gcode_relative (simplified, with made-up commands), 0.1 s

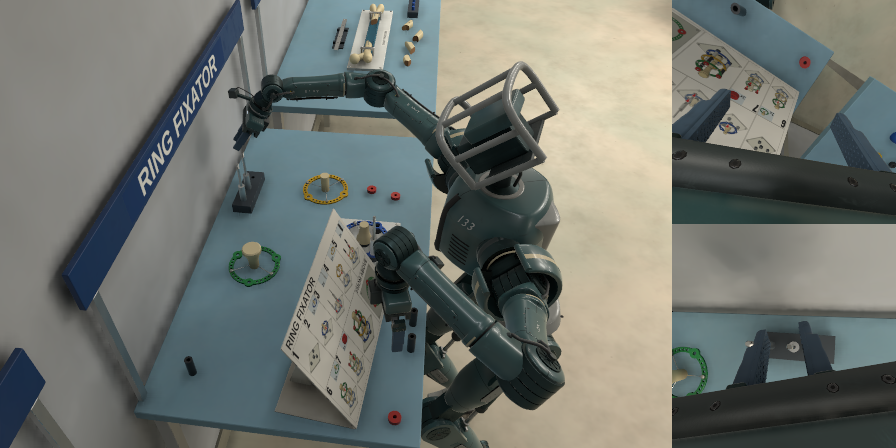R 643 -494 211, 58 -1 -82, -2 -100 0, 32. L 334 279 296, 0 0 -100, 0 100 0, 110. Base. Camera 503 971 1245, -7 -72 -69, -99 13 -3

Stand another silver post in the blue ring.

G4 P0
